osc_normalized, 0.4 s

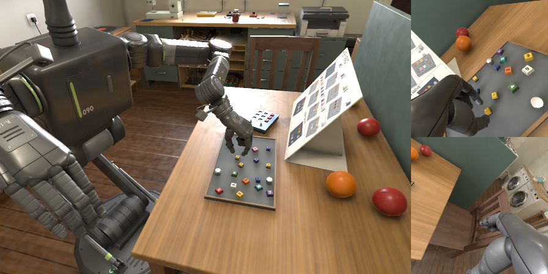R 410 -294 289, 0 0 -100, 100 0 0, 96, tips 15 -12 123, 21 106 124, 4 106 125, -13 107 122, -28 104 102. L 477 188 41, 0 0 -100, -100 -8 0, 11, tips 15 -28 125, 15 -65 125, 6 -44 74, -10 -40 66, -21 -39 59. Camera 704 -387 560, -42 68 -60, 87 50 -4

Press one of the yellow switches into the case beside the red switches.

[0.000, 0.000, 0.000, 0.000, 0.000, 0.000, -1.00, 0.000, 0.000, 0.000, 0.000, 0.000, 0.000, 0.000, 0.000, 0.000, 0.000, 0.000, 0.000, 0.000, 0.000, 0.000, -0.003, 0.000, -0.086, 0.000, 0.000, 0.000, 0.90, 0.000, -0.037, 0.000, -0.001, 0.026, -0.002, 0.000, 0.000, 0.000, 0.000, 0.000, 0.000, 0.000, 0.000, 0.000]
